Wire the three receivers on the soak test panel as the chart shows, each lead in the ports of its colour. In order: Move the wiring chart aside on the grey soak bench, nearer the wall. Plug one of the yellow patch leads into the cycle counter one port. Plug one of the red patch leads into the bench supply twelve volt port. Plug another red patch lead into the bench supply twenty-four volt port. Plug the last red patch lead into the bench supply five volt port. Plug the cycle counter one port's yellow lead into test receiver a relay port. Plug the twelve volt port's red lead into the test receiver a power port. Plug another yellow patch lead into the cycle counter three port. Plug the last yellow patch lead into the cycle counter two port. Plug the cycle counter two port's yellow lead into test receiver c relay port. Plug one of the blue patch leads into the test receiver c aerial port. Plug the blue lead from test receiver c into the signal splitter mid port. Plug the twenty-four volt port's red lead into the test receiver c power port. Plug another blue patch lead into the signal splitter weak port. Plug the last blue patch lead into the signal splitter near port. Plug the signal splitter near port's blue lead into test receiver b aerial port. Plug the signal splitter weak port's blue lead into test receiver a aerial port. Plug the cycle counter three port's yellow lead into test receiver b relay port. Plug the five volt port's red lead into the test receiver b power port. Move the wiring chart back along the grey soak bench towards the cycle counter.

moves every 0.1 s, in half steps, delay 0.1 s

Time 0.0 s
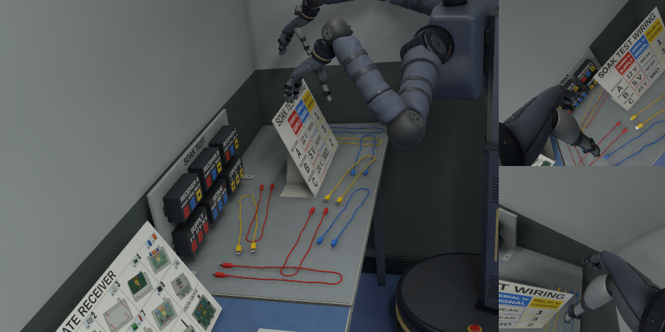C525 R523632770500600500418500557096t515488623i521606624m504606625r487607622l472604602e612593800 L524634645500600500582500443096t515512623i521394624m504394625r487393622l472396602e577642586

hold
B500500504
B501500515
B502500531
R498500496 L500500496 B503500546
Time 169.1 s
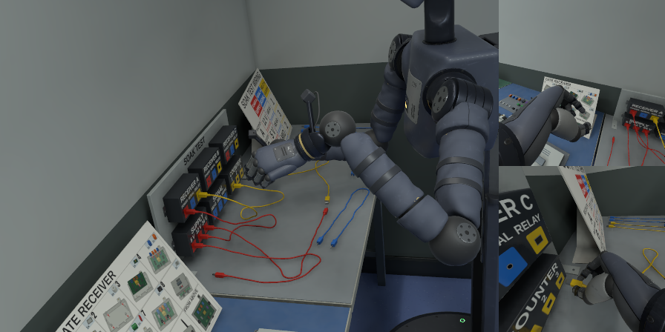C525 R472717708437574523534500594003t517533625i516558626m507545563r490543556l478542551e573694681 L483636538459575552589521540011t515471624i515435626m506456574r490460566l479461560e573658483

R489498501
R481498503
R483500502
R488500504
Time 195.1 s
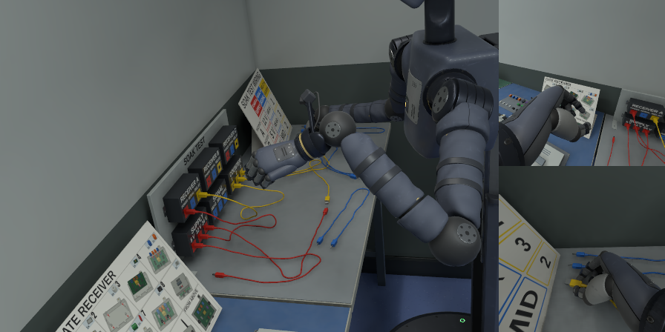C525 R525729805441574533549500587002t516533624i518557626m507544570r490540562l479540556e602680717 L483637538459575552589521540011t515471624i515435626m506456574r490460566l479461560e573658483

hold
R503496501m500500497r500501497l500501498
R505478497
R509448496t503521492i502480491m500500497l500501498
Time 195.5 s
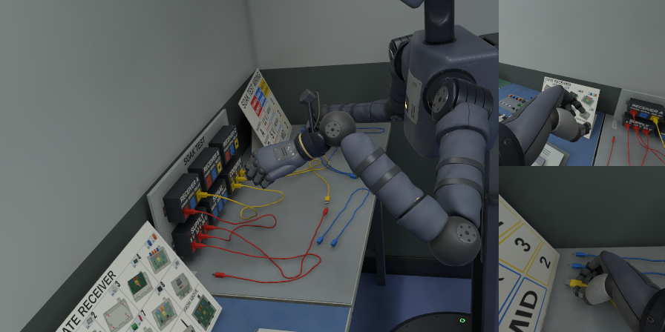C525 R525729805442574533549500587002t516533624i518557626m507544567r490540559l479541554e603680717 L483637538459575552589521540011t515471624i515435626m506456574r490460566l479461560e573658483

R513414494500498500500t504514496i500487495r499501499l500501498e542480517
R514396487t505512496m500501498e546472522
R508394476500496500500t508513496i492485494r500501499e542474517
R496404460500496500500t508516495i499482493m500501499r500502499e529482510
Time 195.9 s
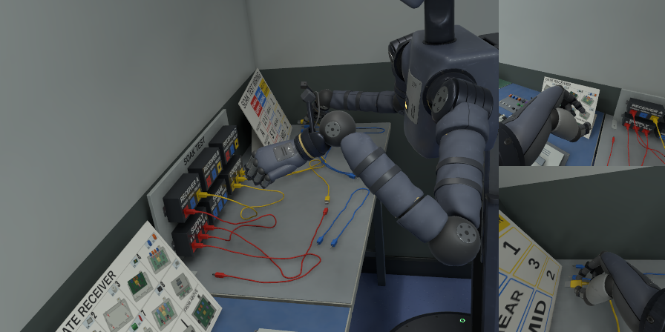C525 R528710802441574532548500588002t514534624i518558626m507544563r490541557l478542551e610676720 L483636538459575552589521540011t515471624i515435626m506456574r490460566l479461560e573658483

R482420440500494500500t506520493i502480492e515492504
R468440422t504522492i502479491e501502497
R458460409500496500500t503524490i503476489e488510495
R451472406500496500500e479514493
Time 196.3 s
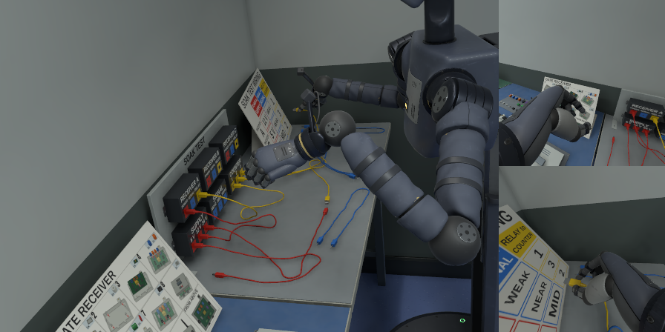C525 R524696791441574531546500589003t518534624i520558626m507545563r490543556l478542551e614674721 L483636538459575552589521540011t515471624i515435626m506456574r490460566l479461560e573658483

R451478404500496500500i502476489e473514491
R451480404500494500500t502523491i505477490e467514492
R451480404e462514490
R451480404498496501500e454514489
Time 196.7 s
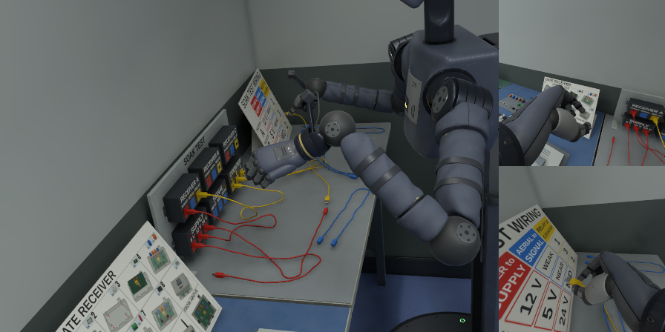C525 R513690768440574529543499591002t520534624i516558626m507545563r490543556l478542551e609677719 L483637538459575552589521540011t515471624i515435626m506456574r490460566l479461560e573658483

R451480404498496501500e449514487
R451480404500494500500t500523491i505476489e444514485
R451480406500494500500e438514484
R453480405e433514477
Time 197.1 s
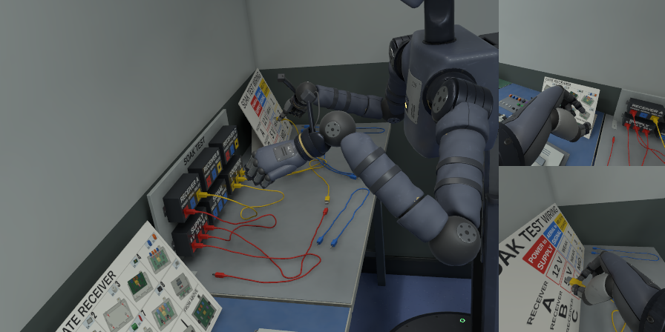C525 R502685747439574527540499592002t520534624i516558626m507545563r490543556l478542551e598680717 L483636538459575552589521540011t515471624i515435626m506456574r490460566l479461560e573658483

R452480403498496501500e430512472
R451478404500494500500t498516494i503483493
R451480406t498514495i503485494
R450484407500496500500t497510497i502488496
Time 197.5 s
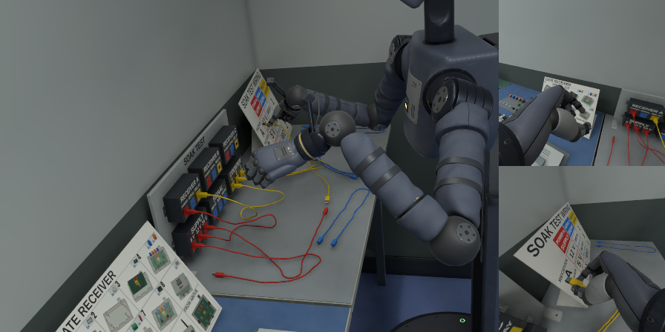C525 R493682729438574525537500593002t519534624i516558626m507545563r490543556l478542551e583683711 L483636538459575552589521540011t515471624i515435626m506456574r490460566l479461560e573658483

R446490408498494501500e428502453
R442502424t500510497e439500457
R445520451e455500462
R452534479500498500500
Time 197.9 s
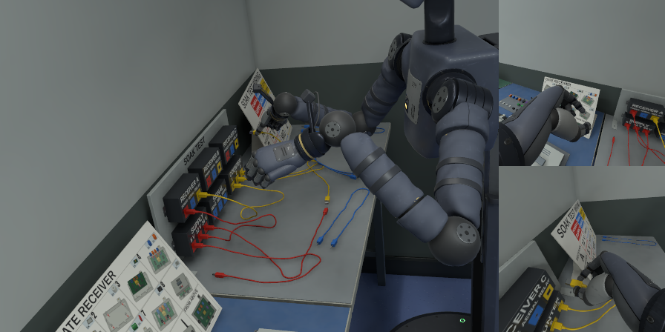C525 R480680709437574524535500594003t516533624i516558626m507545563r490543556l478542551e568684701 L483637538459575552589521540011t515471624i515435626m506456574r490460566l479461560e573658483

R463536498t502512496i502487495
R476530505t502515495i503485494
R485520505t502517494i503482493
R493510504t501511497i502489496
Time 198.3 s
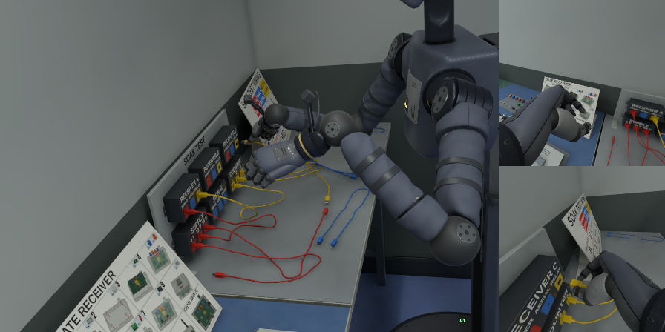C525 R473687708437574523534500594003t516533624i516558626m507545563r490543556l478542551e564684697 L483636538459575552589521540011t515471624i515435626m506456574r490460566l479461560e573658483

hold
hold
hold
hold
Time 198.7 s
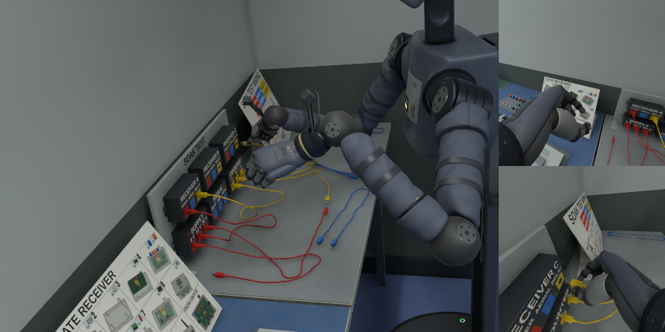C525 R472688708437574523534500594003t516533624i516558626m507545563r490543556l478542551e564685696 L483636538459575552589521540011t515471624i515435626m506456574r490460566l479461560e573658483

R492500502
R483500502
R481500503
R488500504
R493500504
